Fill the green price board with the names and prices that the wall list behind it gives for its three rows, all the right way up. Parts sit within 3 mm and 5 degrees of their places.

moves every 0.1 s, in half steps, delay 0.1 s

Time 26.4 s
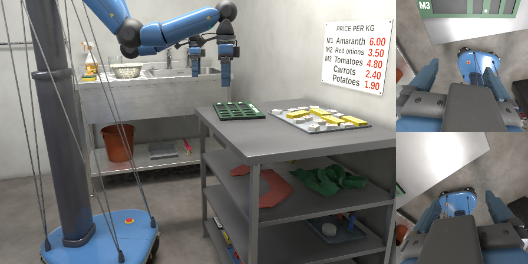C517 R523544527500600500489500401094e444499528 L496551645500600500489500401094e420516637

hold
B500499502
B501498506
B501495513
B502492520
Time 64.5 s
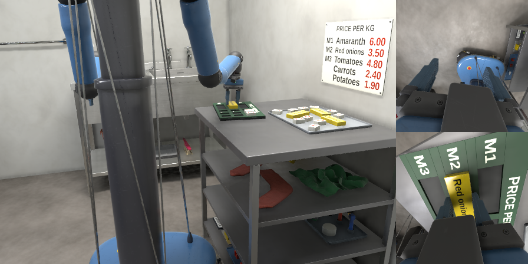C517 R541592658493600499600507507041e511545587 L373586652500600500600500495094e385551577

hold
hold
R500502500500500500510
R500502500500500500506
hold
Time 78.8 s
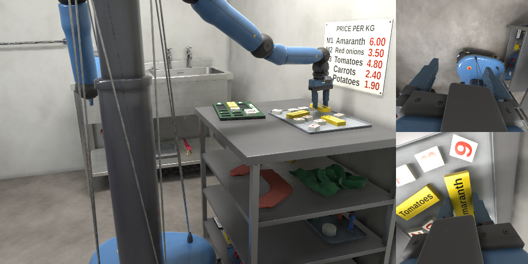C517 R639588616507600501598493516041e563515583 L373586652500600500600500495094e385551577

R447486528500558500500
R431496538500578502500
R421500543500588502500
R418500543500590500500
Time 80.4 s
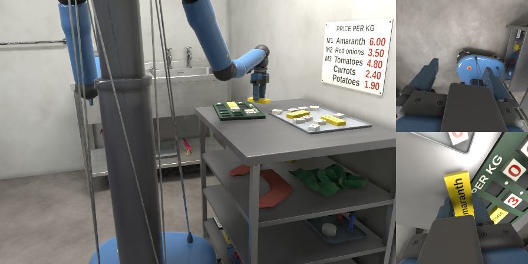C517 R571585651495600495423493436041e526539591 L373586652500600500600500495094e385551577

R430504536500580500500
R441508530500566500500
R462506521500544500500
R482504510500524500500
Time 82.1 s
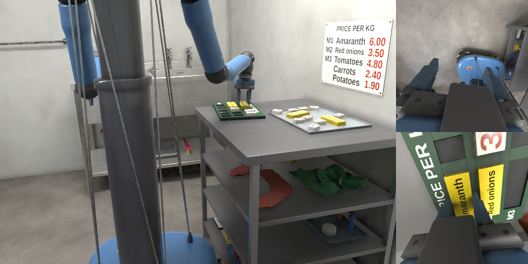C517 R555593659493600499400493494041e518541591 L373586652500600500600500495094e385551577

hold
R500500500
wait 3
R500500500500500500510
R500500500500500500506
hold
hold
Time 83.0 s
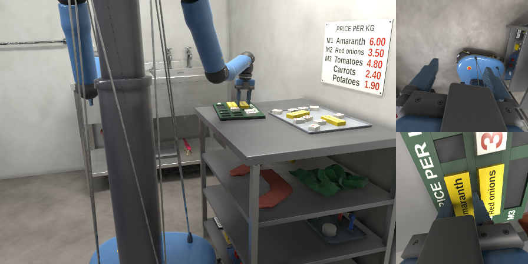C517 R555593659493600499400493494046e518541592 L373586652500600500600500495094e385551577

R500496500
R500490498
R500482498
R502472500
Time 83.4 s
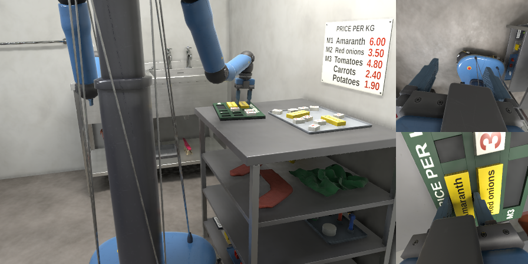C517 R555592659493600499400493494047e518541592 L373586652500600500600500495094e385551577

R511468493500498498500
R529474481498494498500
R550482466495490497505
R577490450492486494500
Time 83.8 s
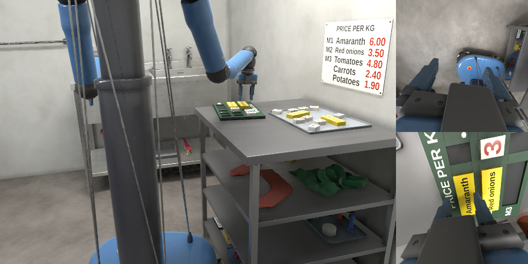C517 R559586656494600498401494491047e519541592 L373586652500600500600500495094e385551577

R596496437490484494500
R604498433490482492500
R607498430490482490500
R607498428490482490500
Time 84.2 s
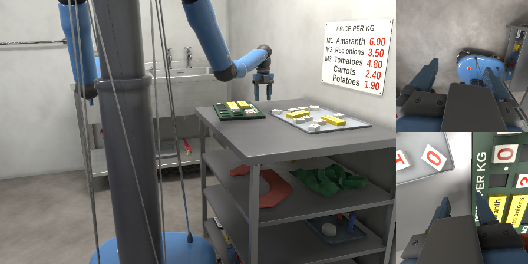C517 R581585643501600491402499478052e527539590 L373586652500600500600500495094e385551577

R607498430491482490500
R607498430491482490500
R609498430491482490500
R607498430493482489500
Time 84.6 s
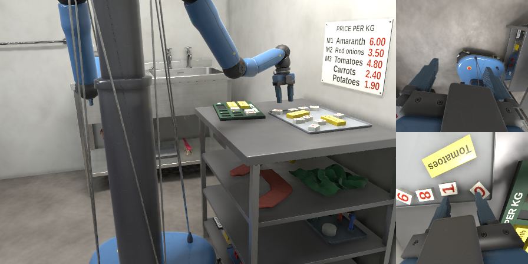C517 R605585627509598485406503465052e536536587 L373586652500600500600500495094e385551577

R607498430493482487500
R607498430493482487500
R608498432493482489500
R608500432493482487500
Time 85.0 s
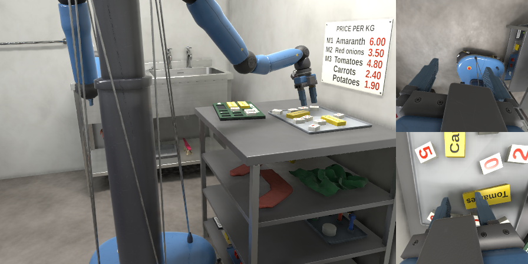C517 R629584612519596482413508452052e546531584 L373586652500600500600500495094e385551577

R604502435495484487500
R591506442495486489500
R570506457498488490500
R542506476
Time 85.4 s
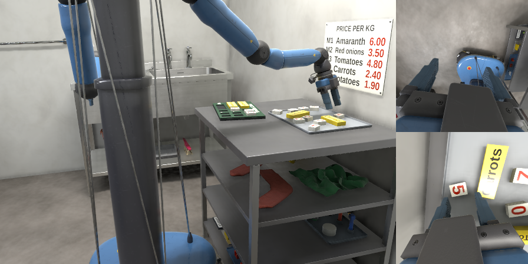C517 R650585598529594480420512442052e559521580 L373586652500600500600500495094e385551577

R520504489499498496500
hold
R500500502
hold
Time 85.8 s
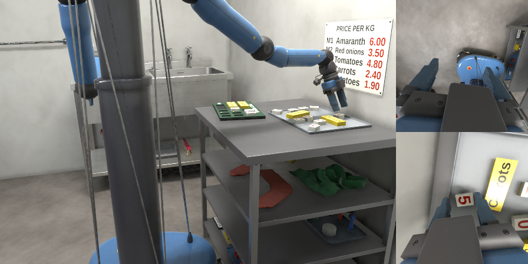C517 R654586596531593480421514440052e563518579 L373586652500600500600500495094e385551577

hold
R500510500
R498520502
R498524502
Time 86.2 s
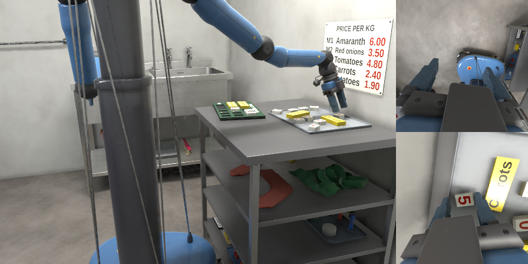C517 R654588596531593481421514440052e563517579 L373586652500600500600500495094e385551577

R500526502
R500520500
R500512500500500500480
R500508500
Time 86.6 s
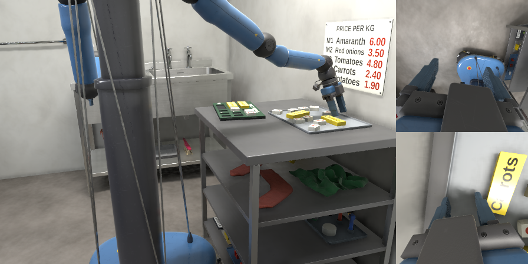C517 R654593596531593480421514440052e565514580 L373586652500600500600500495094e385551577

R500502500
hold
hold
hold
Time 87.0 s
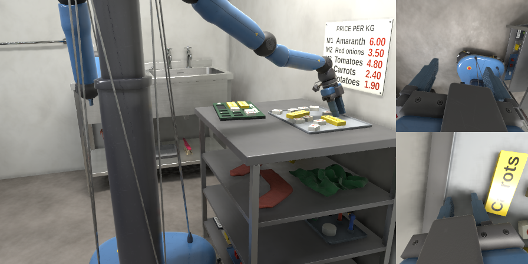C517 R654594596531593480421514440032e565513581 L373586652500600500600500495094e385551577

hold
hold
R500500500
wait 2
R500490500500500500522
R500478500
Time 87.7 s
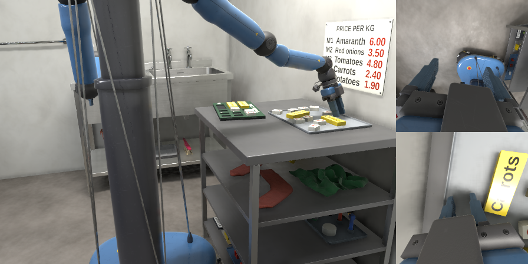C517 R654594596531593480421514440032e565513581 L373586652500600500600500495094e385551577

R498468500
R497464503502500502500
R490468519507498505500
R482480537510498508500
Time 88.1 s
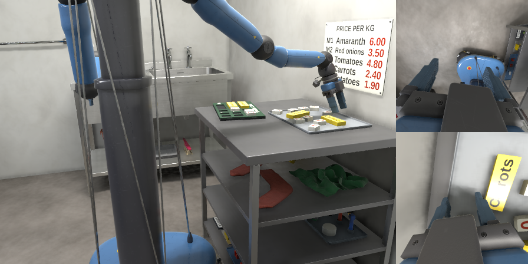C517 R654587597531593481421514440054e563517580 L373586652500600500600500495094e385551577

R473496553515498511500
R472506558517498512500
R479512542512498509500
R489508523505500505500
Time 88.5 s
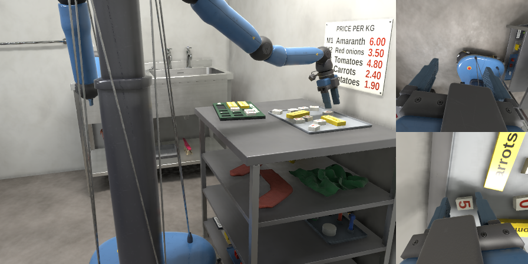C517 R649586607524597492421514440054e562517582 L373586652500600500600500495094e385551577

R494504510503500503500
hold
hold
hold
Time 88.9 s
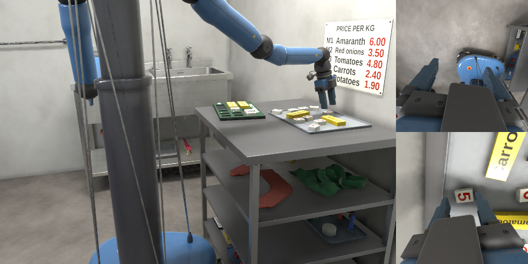C517 R647587610521598494421514440054e562516582 L373586652500600500600500495094e385551577

R500508498
R500520500
R500526500
R502526500
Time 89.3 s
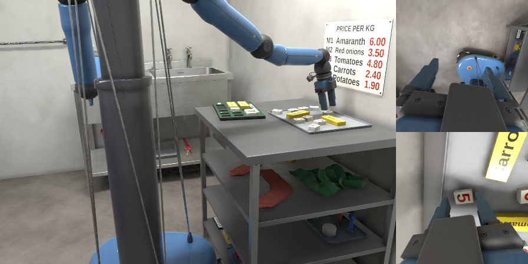C517 R647589610521598494421514440054e563515583 L373586652500600500600500495094e385551577

R500520500
R500512500500500500478
R500506500
hold
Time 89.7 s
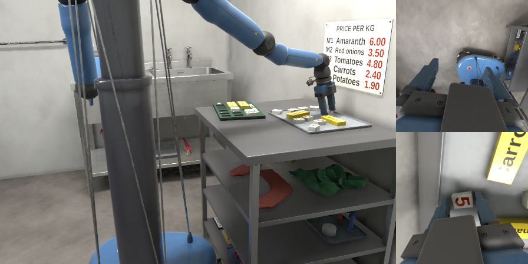C517 R647594610521598494421514440054e565512584 L373586652500600500600500495094e385551577

hold
hold
hold
hold
R500492500
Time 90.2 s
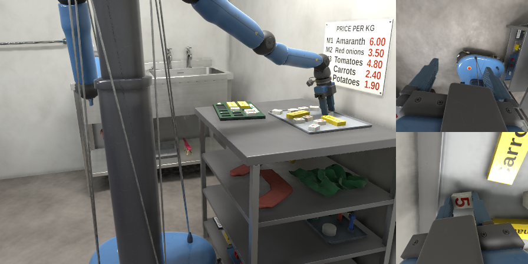C517 R647594610521598494421514440041e565512584 L373586652500600500600500495094e385551577

R500480500
R498468500
R494460499500496500500
R474466502500482500500
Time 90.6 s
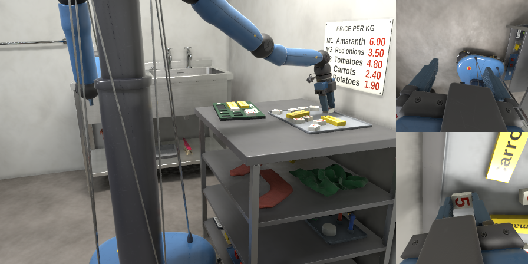C517 R647589610521598495421514440041e563515583 L373586652500600500600500495094e385551577

R450476505500464500500
R422488510500446500500
R405496514500432500500
R389500517500420500500
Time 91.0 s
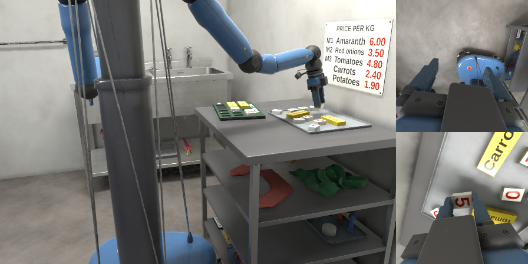C517 R634584612522597502444514418041e551529579 L373586652500600500600500495094e385551577

R377502518500412500500
R371502517498408502500
R369502518498406502500
R369502520500406502500
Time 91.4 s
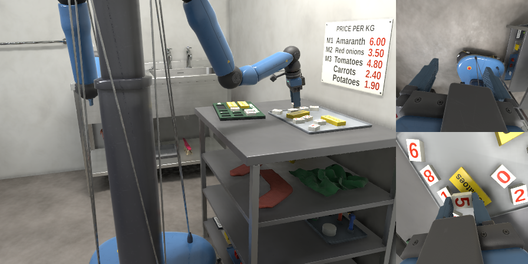C517 R607584615517597515507514401041e530544572 L373586652500600500600500495094e385551577

R369502520500406502500
R369502518500408502500
R367502518500406502500
R367502518500406502500
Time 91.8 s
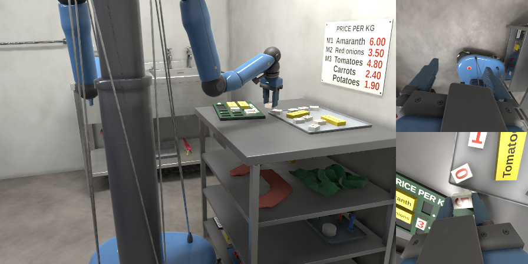C517 R578584619503598522570514429041e514550565 L373586652500600500600500495094e385551577

R369502518500408502500
R380506515500416502500
R396508513500426502500
R427508511500446502500
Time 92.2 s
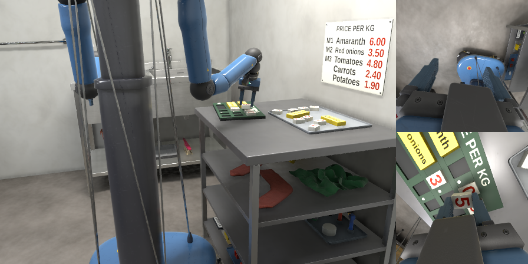C517 R551585622489598519598514486041e502552560 L373586652500600500600500495094e385551577

R460506505500470500500
R482504502500488500500
hold
hold
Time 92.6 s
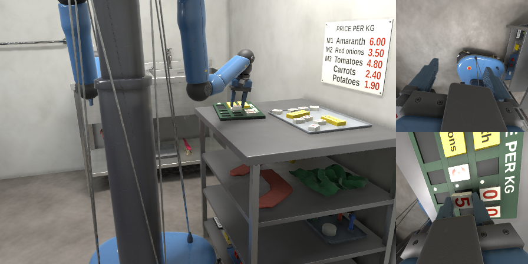C517 R543586623485598516599514507041e499552558 L373586652500600500600500495094e385551577

R502508500
R502514500500498500500
R500516500
R500516500
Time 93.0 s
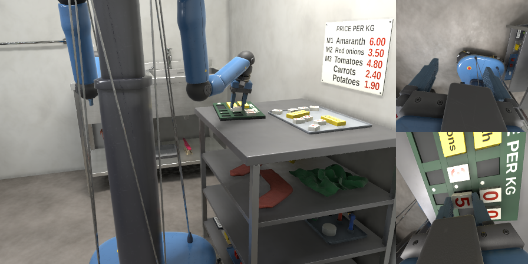C517 R543588623485598516599514508041e499552557 L373586652500600500600500495094e385551577

R500516500
R500514500
R500510498
R500508500
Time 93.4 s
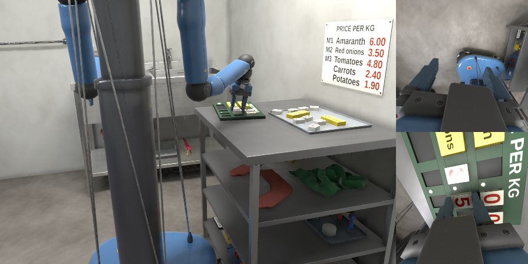C517 R543592623485598516599514508041e498552557 L373586652500600500600500495094e385551577

R500504500
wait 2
R500502500500500500510
R500502500500500500506
hold
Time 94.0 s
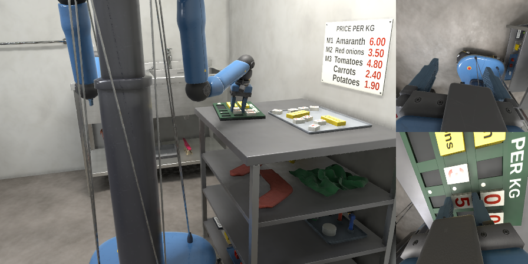C517 R543592623485598516599514507041e498552557 L373586652500600500600500495094e385551577

hold
hold
hold
R500496500
R500488500
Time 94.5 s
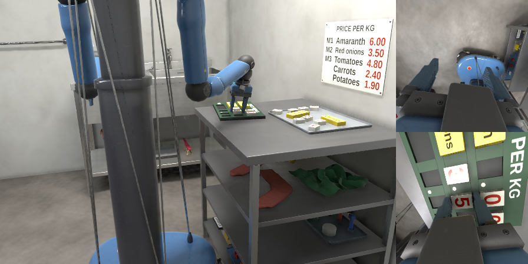C517 R543592623485598516599514507047e498552557 L373586652500600500600500495094e385551577

R500478500
R502470500
R515470501498504500500
R535476500496512499500
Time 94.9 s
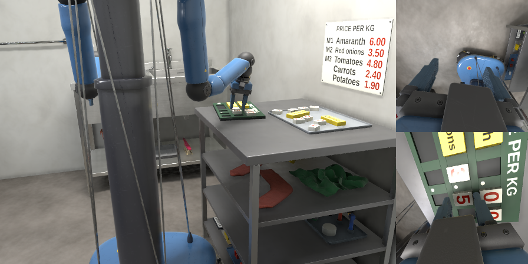C517 R543588623485598516599514508047e499552557 L373586652500600500600500495094e385551577

R561486498492522500495
R589496494488530501500
R606500488486536501500
R612502481484538500500
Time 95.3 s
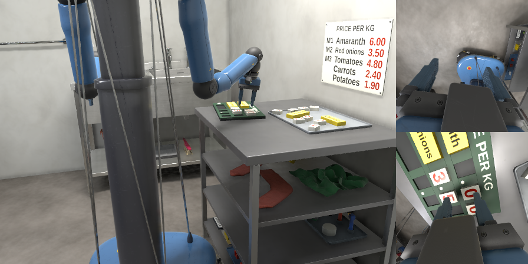C517 R556585622487598513599514491045e507551564 L372586652500600500600500495094e385551577

R614502470484538500500
R612500462484538500500
R611498454484538500500
R606498445484538500500
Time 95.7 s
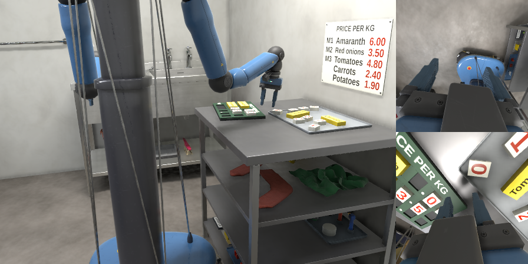C517 R581585617489599504592512462042e523546572 L373586652500600500600500495094e385551577

R603498438484538500500
R597500433484538500500
R589504431485534499500
R573508434485530499500
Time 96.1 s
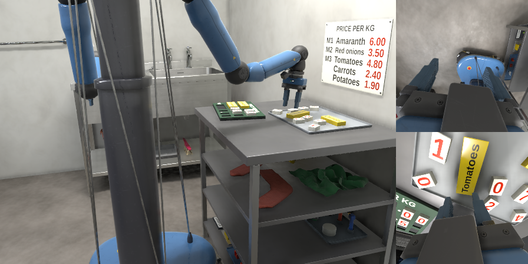C517 R604585603488599495576506435042e540539574 L373586652500600500600500495094e385551577

R552510447489522498500
R526508469494512499500
R511504487
hold
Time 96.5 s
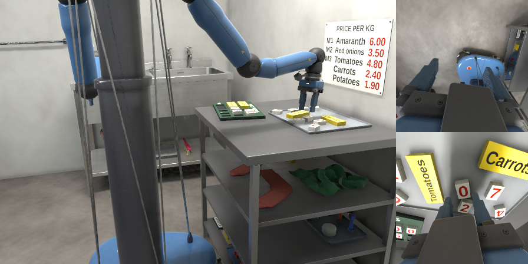C517 R616587592486598489564501423042e549533572 L373586652500600500600500495094e385551577

hold
hold
R500510500
R500520500
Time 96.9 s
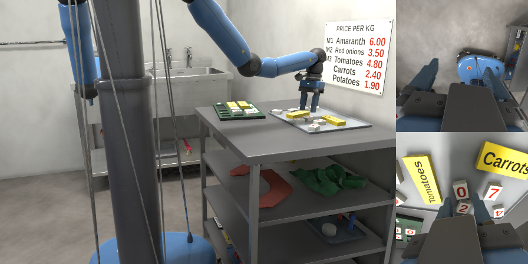C517 R617587592486598489564500423042e549533572 L373586652500600500600500495094e385551577

R498526500
R498526502
R500522500
R502512500500500500478
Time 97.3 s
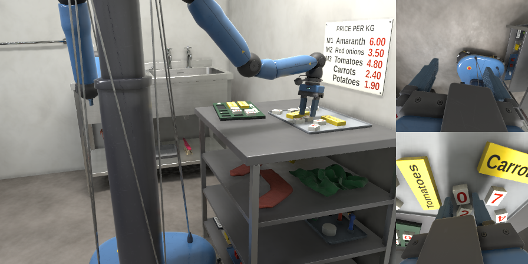C517 R617593592486598489564500423042e549533572 L373586652500600500600500495094e385551577

R500506500
hold
hold
R500500500
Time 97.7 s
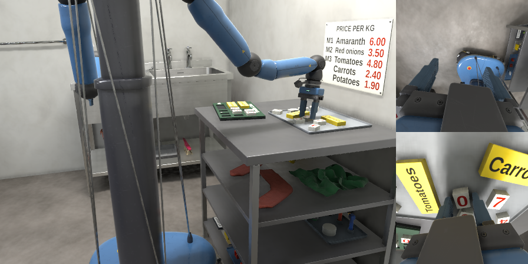C517 R617595592486598489564500423040e549532572 L373586652500600500600500495094e385551577

hold
hold
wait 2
R500490500
R500478500
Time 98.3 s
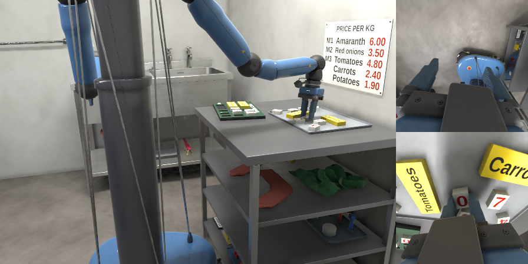C517 R617594592486598489564500423029e549532572 L373586652500600500600500495094e385551577

R498466500
R496462501500496500500
R483466508502482500500
R465474518502464500500
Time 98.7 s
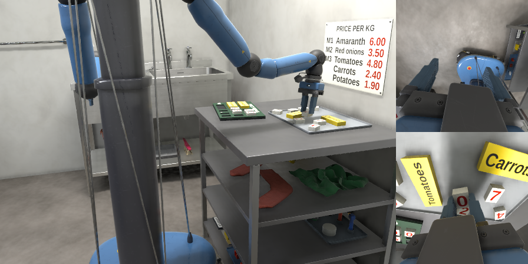C517 R616588592487598489565500424029e549533572 L373586652500600500600500495094e385551577

R445486529502442500500
R426496535502424500500
R416500538502416500500
R412500536502412500500
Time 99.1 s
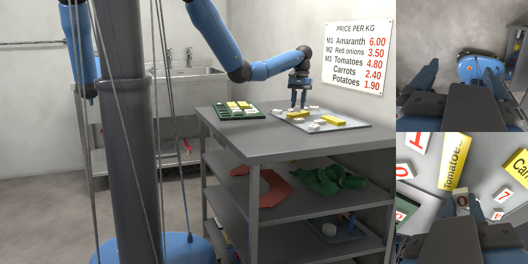C517 R605584598493599486590501457029e537540573 L373586652500600500600500495094e385551577

R409500533502410500500
R408502529502410500500
R409502525500410500500
R410500520500410500500
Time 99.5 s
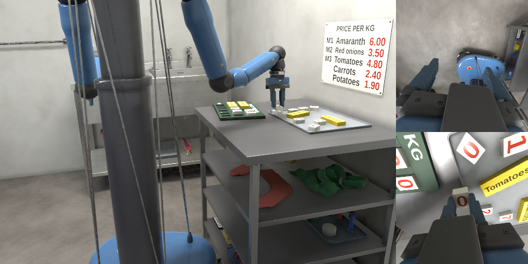C517 R585585605504599486597499524029e519548570 L373586652500600500600500495094e385551577

R410500518500410500500
R409500517500410500500
R410502512500410498500
R412504510498414498500
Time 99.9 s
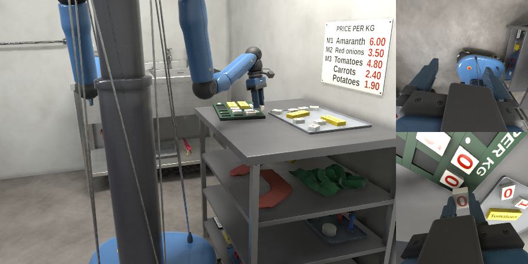C517 R564584610513599492558499581029e503552561 L373586652500600500600500495094e385551577

R421506506498422498500
R437508502500434498500
R461508501500458500500
R480506501500480500500
